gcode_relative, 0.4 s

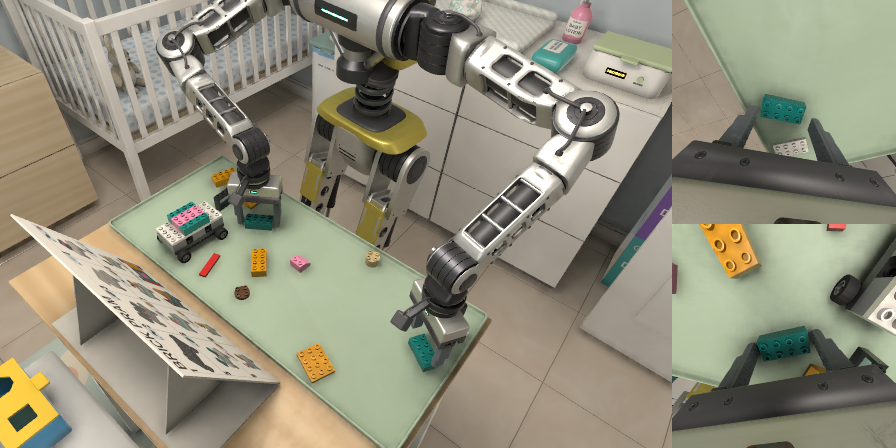R 353 13 24, 0 0 -100, 65 -76 0, 76. L 341 489 52, 0 0 -100, -44 -90 0, 72. Base. Camera 789 657 787, -52 -48 -71, -71 71 4

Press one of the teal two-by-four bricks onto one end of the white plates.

T1 G91 G1 X0.7 Y-0.6 Z6.9 A0.0 B0.0 C-0.5 S52.5
